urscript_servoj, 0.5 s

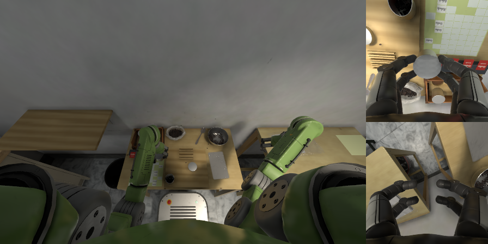R joints 46 -10 56 68 117 151 7, 367 -494 189, 0 0 -100, 43 90 1, 34, tips 18 -25 131, 18 25 131, -18 25 130, -18 -25 130. L joints -9 -25 37 99 123 144 44, 372 145 120, 0 -1 -100, -3 100 -1, 41, tips 19 29 146, 18 -28 145, -18 -28 146, -18 29 146. Torso joints 769. Base. Head 0 55. Camera 104 -2 855, 57 0 -82, 0 -100 0
servoj([0.8042, -0.1700, 0.9787, 1.1826, 2.0493, 2.6408, 0.1165]) # right
rq_move(186) # right
set_thumb([0.018, -0.025, 0.131]) # right
set_index([0.018, 0.025, 0.131]) # right
set_middle([-0.018, 0.025, 0.130]) # right
set_ring([-0.018, -0.025, 0.130]) # right
servoj([-0.1645, -0.4421, 0.6484, 1.7309, 2.1533, 2.5211, 0.7733]) # left
rq_move(172) # left
set_thumb([0.019, 0.029, 0.146]) # left
set_index([0.018, -0.028, 0.145]) # left
set_middle([-0.018, -0.028, 0.146]) # left
set_ring([-0.018, 0.029, 0.146]) # left
set_torso([0.769])
set_base([0.000, 0.000, 0.0000])
set_head([-0.0024, 0.9591])

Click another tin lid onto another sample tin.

servoj([0.8048, -0.1715, 0.9797, 1.1834, 2.0488, 2.6411, 0.1157]) # right
set_ring([-0.018, -0.026, 0.131]) # right
servoj([0.1296, -0.1784, 0.6265, 1.4589, 2.1916, 2.4564, 0.5547]) # left
rq_move(203) # left
set_thumb([0.018, 0.007, 0.139]) # left
set_index([0.019, 0.003, 0.134]) # left
set_middle([-0.017, 0.002, 0.135]) # left
set_ring([-0.017, -0.003, 0.133]) # left
set_base([0.000, 0.000, 0.0001])
